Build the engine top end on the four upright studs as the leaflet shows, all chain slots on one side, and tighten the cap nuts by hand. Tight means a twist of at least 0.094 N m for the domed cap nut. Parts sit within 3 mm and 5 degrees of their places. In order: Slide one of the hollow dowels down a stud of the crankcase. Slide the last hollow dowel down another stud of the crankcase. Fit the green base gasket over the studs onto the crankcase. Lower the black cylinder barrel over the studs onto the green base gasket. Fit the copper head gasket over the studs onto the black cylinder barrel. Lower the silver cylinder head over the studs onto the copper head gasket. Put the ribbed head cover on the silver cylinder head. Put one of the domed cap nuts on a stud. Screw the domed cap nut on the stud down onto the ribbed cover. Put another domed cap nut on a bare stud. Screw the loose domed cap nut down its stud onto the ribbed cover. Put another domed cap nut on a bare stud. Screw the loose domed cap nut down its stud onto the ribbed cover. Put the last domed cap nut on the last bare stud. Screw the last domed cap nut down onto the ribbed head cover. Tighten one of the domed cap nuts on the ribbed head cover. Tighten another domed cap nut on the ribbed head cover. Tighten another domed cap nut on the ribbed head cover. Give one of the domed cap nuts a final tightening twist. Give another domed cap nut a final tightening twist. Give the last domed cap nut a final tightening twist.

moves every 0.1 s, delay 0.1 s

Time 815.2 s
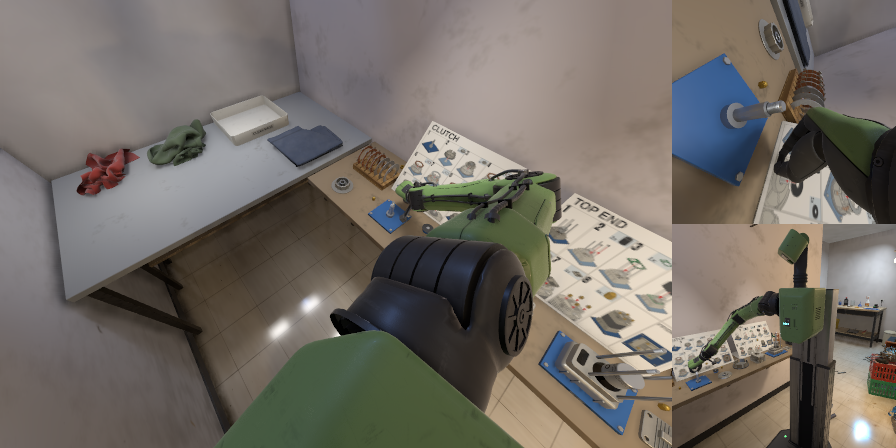C554 R571668400550582529450500587001t515536624i516559626m507544568r490541559e585575319 E451554

R500479500e500479501
R500474499e500470505
R500474499e500470504
R499476499e500475502
R500478500e500479499
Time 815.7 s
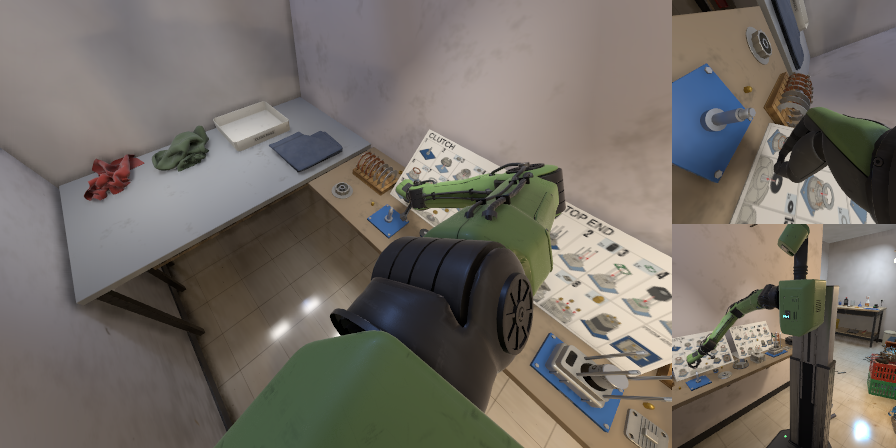C554 R571666400550582528450500587001t515536624i516559626m507544568r490541559e585572320 E451554

R500478500e500479500
R500479499e500480499
R500478500e500478500
R500479500e500480499
R500478500e500479500
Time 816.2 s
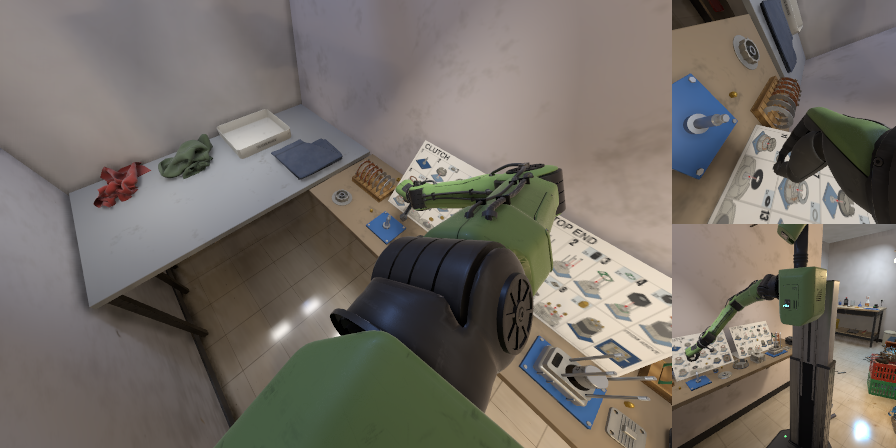C554 R571666400550582528450500587001t515536624i516559626m507544568r490541559e585572320 E451554

R500480500e500483497
R499485500e500492494
Re500498495
hold
R500500500500500500500
